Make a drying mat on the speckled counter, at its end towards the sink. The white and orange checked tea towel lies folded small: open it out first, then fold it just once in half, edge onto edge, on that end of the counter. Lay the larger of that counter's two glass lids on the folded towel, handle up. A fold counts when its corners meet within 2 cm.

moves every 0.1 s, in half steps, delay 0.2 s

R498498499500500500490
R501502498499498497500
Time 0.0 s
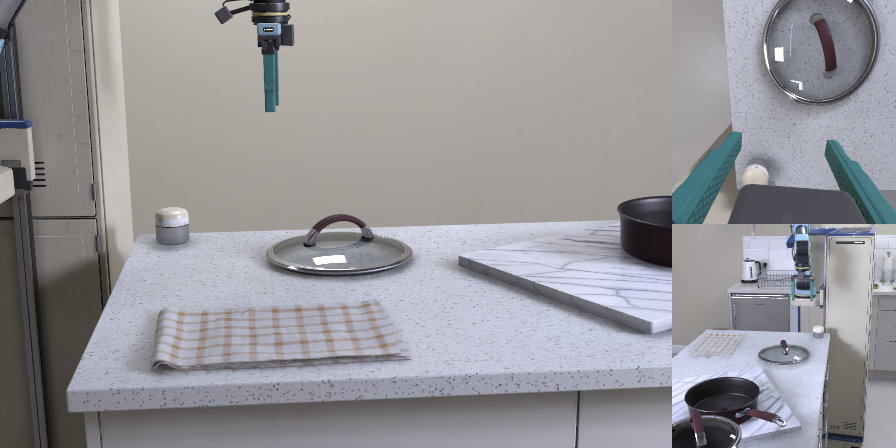C514 R471559686500600499498499400080e386471671

R506508495502498494500
R516518491504496488500
R525530485504492481500
R533540481504488473500
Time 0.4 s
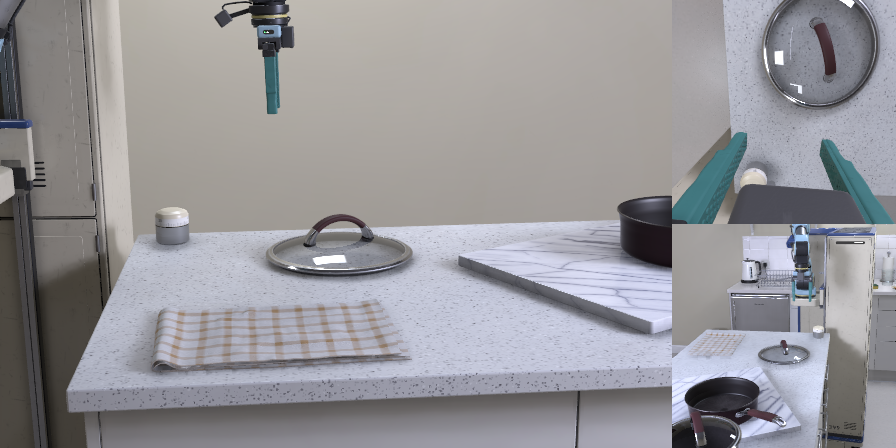C514 R473561685504600500499500400070e385471670

R538544477504486469500
R539546479506486467500
R540548477507486466500
R540548477508486467500
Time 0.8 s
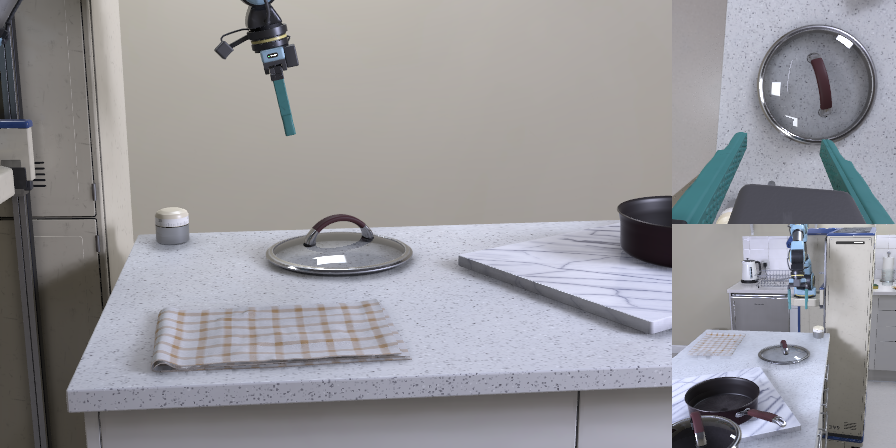C514 R481571681525597505510503401070e384470666

R540548477507486469500
R540548477506486467500
R540550477506486467500
R539548476506486467500
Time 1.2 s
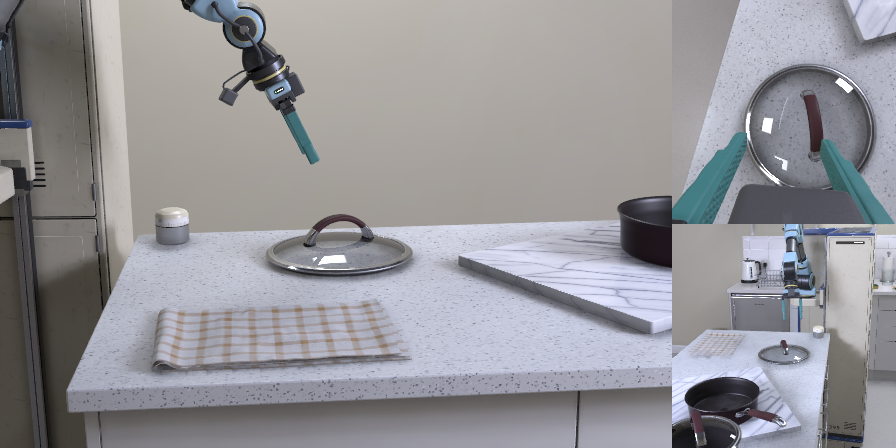C514 R490582677546587514522504403070e388473657

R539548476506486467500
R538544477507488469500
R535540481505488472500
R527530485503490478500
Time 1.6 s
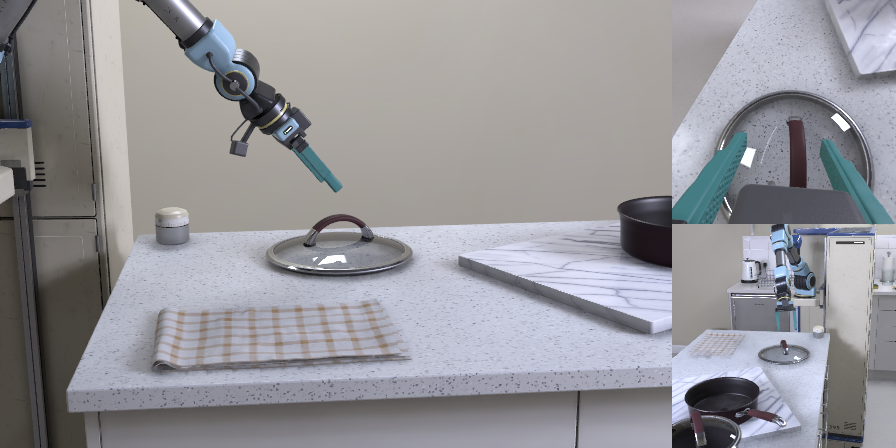C514 R498593672563574524533502406070e396484637

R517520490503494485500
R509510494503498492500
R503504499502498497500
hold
